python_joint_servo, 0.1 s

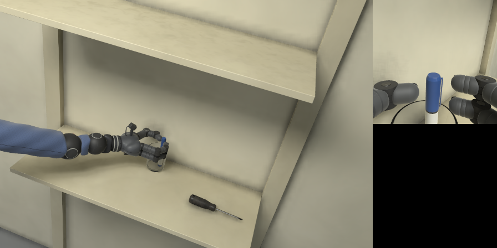R joints 89 0 115 87 -20 8 1, 674 -1006 124, -9 -99 -10, -100 9 -1, 37, tips 0 -31 158, 15 28 160, -15 28 160. Torso joints 687. Camera -308 -455 940, 71 -46 -53, -44 -88 17
arm.servo_j([1.556, -0.002, 2.014, 1.521, -0.349, 0.139, 0.020])
arm.gripper.move(0.037)
arm.move_thumb(0.000, -0.031, 0.158)
arm.move_index(0.015, 0.028, 0.160)
arm.move_middle(-0.015, 0.028, 0.160)
torso.move(0.687)

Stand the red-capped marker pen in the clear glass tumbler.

arm.servo_j([1.557, -0.008, 2.014, 1.527, -0.349, 0.139, 0.021])
arm.gripper.move(0.036)
arm.move_middle(-0.015, 0.029, 0.160)
